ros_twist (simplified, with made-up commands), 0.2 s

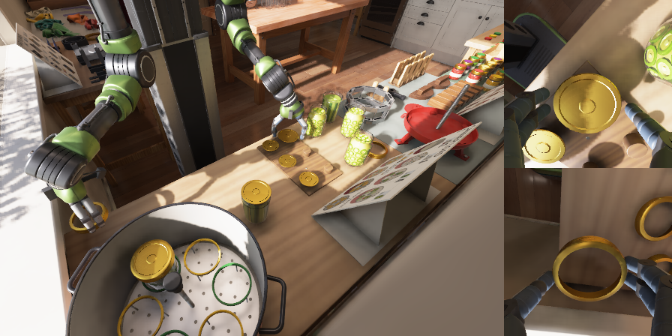R 232 -487 95, 1 -13 -99, 98 20 -1, 83, tips 0 -49 145, 12 52 146, -12 51 147. L 283 241 37, 0 -1 -100, 79 61 -1, 95, tips 0 57 146, 12 -56 146, -12 -55 147. Base. Camera 787 -332 641, -54 41 -73, 62 79 -2

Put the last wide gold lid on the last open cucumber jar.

right_twist: {linear: {x: 0.097, y: 0.151, z: 0.166}, angular: {x: 0.12, y: 0.12, z: 1.14}}
right_gripper: {position: 0.069}
right_thumb: {thumb_x: 0.000, thumb_y: 0.000, thumb_z: 0.000}
right_index: {index_x: 0.000, index_y: 0.000, index_z: 0.000}
right_middle: {middle_x: 0.000, middle_y: 0.000, middle_z: 0.000}
left_twist: {linear: {x: 0.000, y: 0.000, z: 0.000}, angular: {x: 0.00, y: 0.00, z: 0.00}}
left_gripper: {position: 0.095}
left_thumb: {thumb_x: 0.000, thumb_y: 0.000, thumb_z: 0.000}
left_index: {index_x: 0.000, index_y: 0.000, index_z: 0.000}
left_middle: {middle_x: 0.000, middle_y: 0.000, middle_z: 0.000}
cmd_vel: {linear: {x: 0.000, y: 0.000}, angular: {z: 0.00}}
